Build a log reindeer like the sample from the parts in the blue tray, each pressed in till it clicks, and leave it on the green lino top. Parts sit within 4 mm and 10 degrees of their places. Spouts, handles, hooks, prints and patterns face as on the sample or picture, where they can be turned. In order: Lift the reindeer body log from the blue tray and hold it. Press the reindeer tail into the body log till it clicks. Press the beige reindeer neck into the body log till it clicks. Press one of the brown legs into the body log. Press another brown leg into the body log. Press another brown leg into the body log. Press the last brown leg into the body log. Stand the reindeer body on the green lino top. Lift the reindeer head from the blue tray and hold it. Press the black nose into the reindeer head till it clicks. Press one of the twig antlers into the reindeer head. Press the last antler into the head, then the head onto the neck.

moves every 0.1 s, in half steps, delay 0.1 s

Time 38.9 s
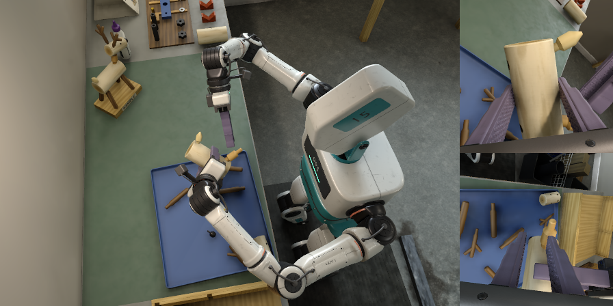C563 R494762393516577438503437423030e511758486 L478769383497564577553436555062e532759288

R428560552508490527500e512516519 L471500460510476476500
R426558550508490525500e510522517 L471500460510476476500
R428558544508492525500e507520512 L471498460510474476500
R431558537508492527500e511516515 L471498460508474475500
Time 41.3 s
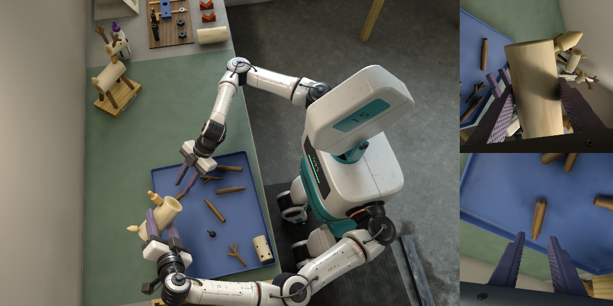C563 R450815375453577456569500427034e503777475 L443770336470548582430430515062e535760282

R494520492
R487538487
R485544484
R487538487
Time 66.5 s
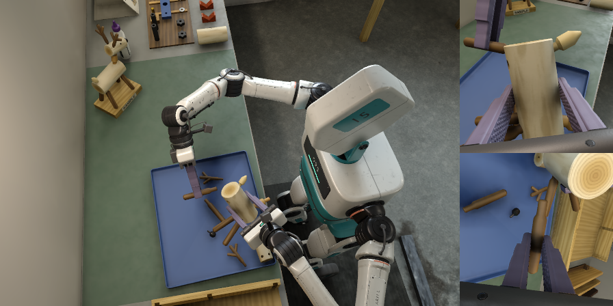C563 R471781353522573435514432428016e496764452 L502785354452552571579491560062e579767249

R521480472490498498500 L513502513491512512500
R528488488494498499500 L506502508496508507500
R533496502496500499500 L502500500
R523498506 L500498498500500502500
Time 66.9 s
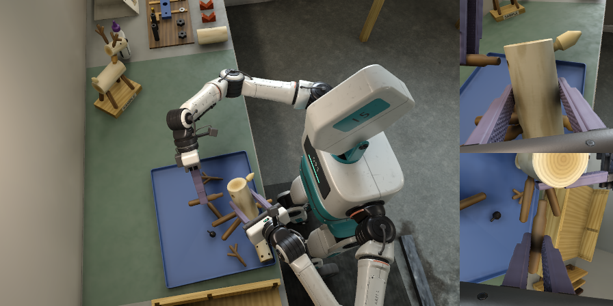C563 R476778350523569432514428432016e496765452 L504785355453552571583499555062e579767249

hold
L500498500
hold
hold
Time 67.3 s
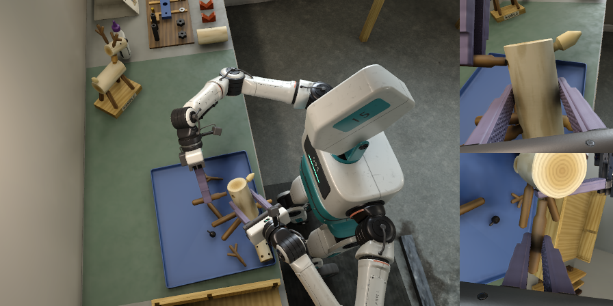C563 R478778350523569431513428432016e496765455 L504785355453552571583499556062e579767249

hold
R504498501
R509498504
R509498504
R507500504
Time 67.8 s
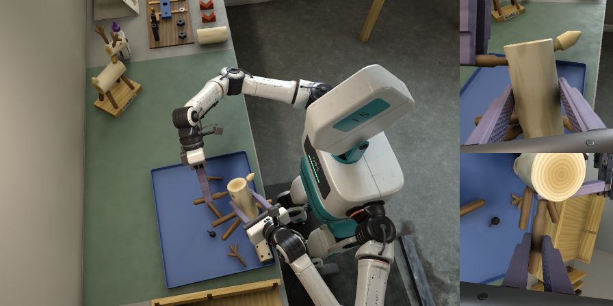C563 R480778351523569431513428432016e496765456 L504785355453552571583499556062e579767249

R506500501
R506498501
R508498502
R510498502
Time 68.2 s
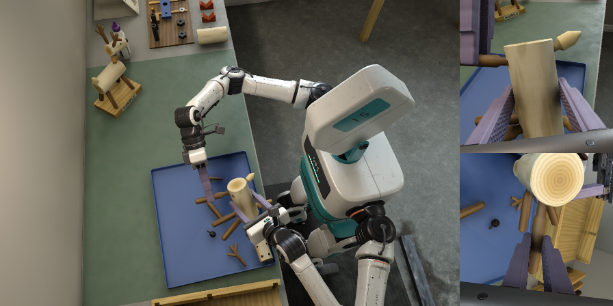C563 R481777351523569431513428432016e496766457 L504785355453552571583499556062e579767249

R508500502
hold
hold
hold
R510500502 L498500500
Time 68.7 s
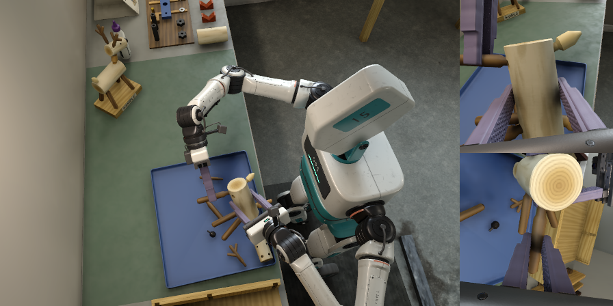C563 R482777351523569431513428432016e497766457 L504785355453552571583499556062e579767249

R519498505500498498500 L495500497500498500500
R522498503 L491498494500496498500
R524498502501494496500 L484498490500492498500
R529498501501492494500 L475498486501488496500
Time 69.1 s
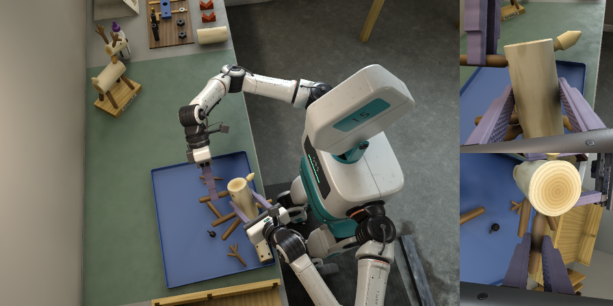C563 R484777352523569431513428432016e497766458 L504785356453552571583499555062e579767249

R533498500501490494500 L469498482501486496500
R535498500 L469498482
hold
hold
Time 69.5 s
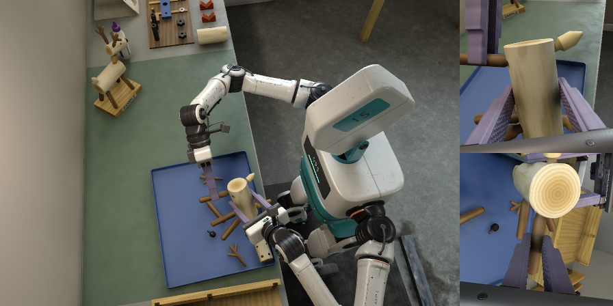C563 R484777352523569431514428432017e497766458 L503785355454553571583499555062e578767249

hold
R520502501501494494500 L482496489502490499500
R512502501501496496500 L493496494502494500500
R504502501501500496500 L500496498502498500500
R496502501500502498500 L506496501501500502500
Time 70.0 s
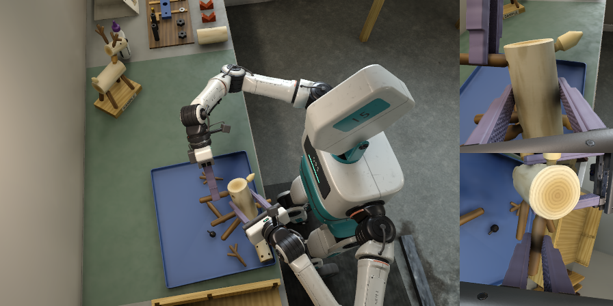C563 R485777352523569431514428432016e497766458 L504785355453553571583499555062e579768249

hold
hold
R493500502 L504498501499502504500
hold
hold
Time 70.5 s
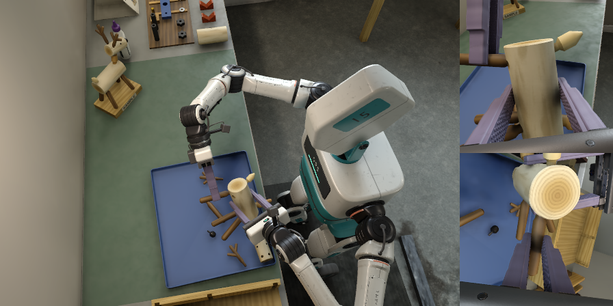C563 R485777352524569431514428432016e497766458 L504785356453552571583498556062e579768249

R496502501500502500510 L502498500500500502500
R498502501500502500509
L500498498
L500496498
hold
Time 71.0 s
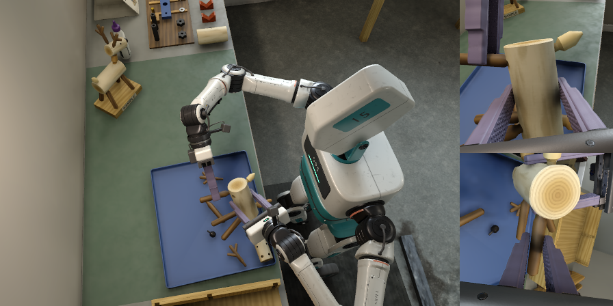C563 R485777352523569431513428432026e497766459 L504785355453552571583499555062e579768249

hold
hold
hold
R494480517
R489464536502500499500 L500500500
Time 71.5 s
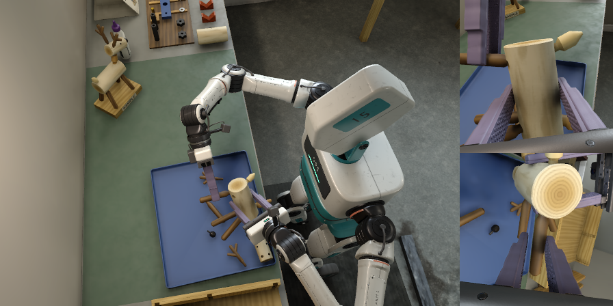C563 R484777352523569431513428432025e497766459 L504785355453552571583499555062e579768249

R492468550508508494500 L502502499
R500484549512516486500 L505506495
R508500545514520483500 L506510493500500498500
R511514538517522481510 L506510491
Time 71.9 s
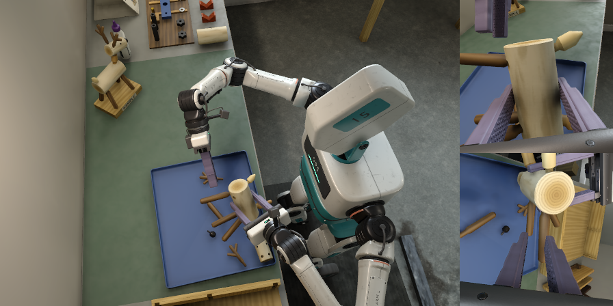C563 R483771363522571434502432427025e498763463 L504786355453552571583499556062e580768248

R512520534519522480500 L506510491500500498500
R511520530519524480500 L506510491
R510524525519524482500 L506510493499500498500
R507530520519522482500 L506510493
